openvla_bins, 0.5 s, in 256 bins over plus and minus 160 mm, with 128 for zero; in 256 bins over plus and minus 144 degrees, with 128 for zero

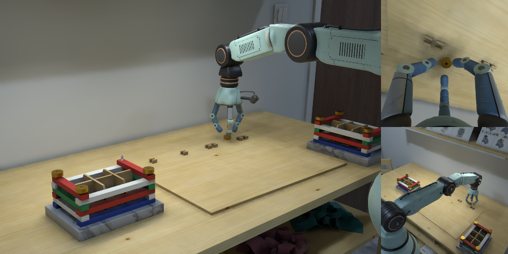R 126 8 1649, -1 96 28, -84 15 -53, 39, tips 0 -27 147, 23 14 146, -24 13 146. Base. Camera 514, 1 -96 -28

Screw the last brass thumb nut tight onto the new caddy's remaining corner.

126 136 129 128 128 128 69 128 128 128 128 128 128 128 128 128 128 128 128
